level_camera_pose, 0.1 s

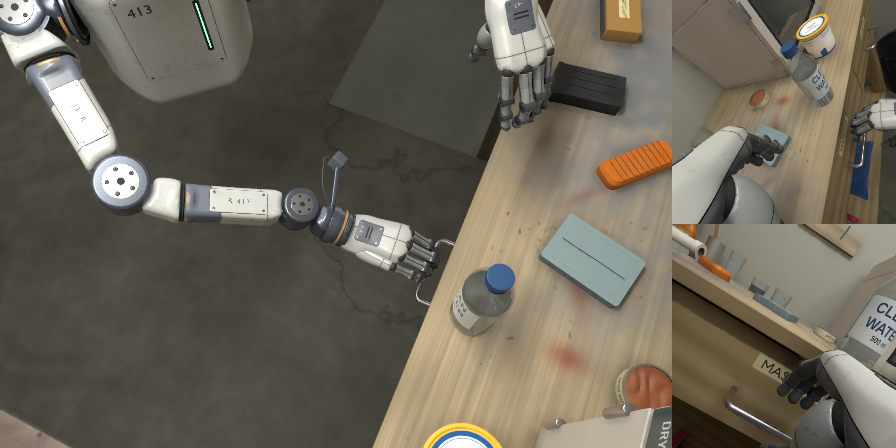R 109 915 330, 55 83 -9, 76 -55 -35, 48, tips 15 15 124, 21 78 125, 4 78 125, -12 79 122, -28 81 109. L 199 660 482, 0 100 0, -31 0 95, 96, tips 15 12 123, 21 -106 124, 4 -106 125, -13 -107 122, -28 -104 102. Camera 985, -3 92 39, 100 3 0
R527729332555583491576445465048t500500500i500500500m500500500r500500500l500500500 L550665370500600500469500595096t500500500i500500500m500500500r500500500l500500500

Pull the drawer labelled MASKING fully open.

R527729332555583492576446465047t499500500m500499500r500498500l500499500
